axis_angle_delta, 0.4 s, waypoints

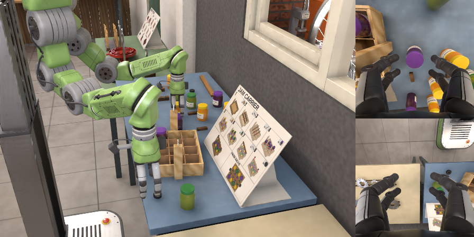R 297 -569 240, 0 0 -100, 0 100 0, 66, tips 18 -41 147, 18 41 147, -18 41 147, -18 -41 147. L 529 74 107, -1 0 -100, 16 99 0, 66, tips 18 41 146, 18 -41 146, -18 -41 146, -18 41 146. Base. Camera 209 -1306 841, 20 85 -48, 97 -23 -1

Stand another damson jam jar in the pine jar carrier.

right position: 0.0 0.0 0.0; rotation: -0.46 0.85 -0.26 0.3; gripper: 6.6; thumb: 0.0 0.0 0.0; index: 0.0 0.0 0.0; middle: 0.0 0.0 0.0; ring: 0.0 0.0 0.0
left position: 0.0 -0.1 -0.5; rotation: -0.55 -0.30 0.78 0.7; gripper: 6.5; thumb: 0.0 -0.1 0.0; index: 0.0 0.1 0.0; middle: 0.0 0.1 0.0; ring: 0.0 -0.2 0.0
base: 0.0 0.0 0.0
